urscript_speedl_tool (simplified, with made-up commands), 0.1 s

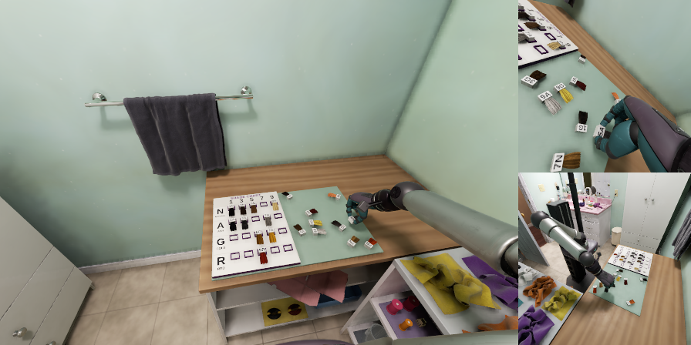R 339 571 481, 0 100 0, -28 0 96, 9, tips 15 29 124, 16 62 125, 7 44 65, -10 41 57, -22 41 52. Base. Camera 640, 0 61 80, 100 0 0

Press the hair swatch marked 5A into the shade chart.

speedl(in_tool([0.196, 0.034, -0.016, 0.02, -0.01, 0.88]), a=5)
rq_move(255)
set_thumb([0.000, 0.000, 0.000])
set_index([0.000, 0.000, 0.000])
set_middle([0.000, 0.000, 0.000])
set_ring([0.000, 0.000, 0.000])
set_little([0.000, 0.000, 0.000])
set_base([0.000, 0.000, 0.00])
